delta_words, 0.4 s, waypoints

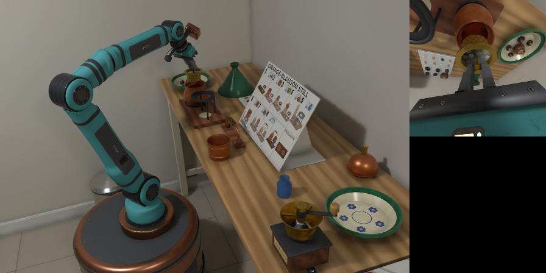R -116 659 1793, 29 89 36, -78 0 63, 17. Camera 872, -4 50 86, 100 9 0

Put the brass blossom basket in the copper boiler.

R left 2 down 16 away 7 ccw 2 close 10
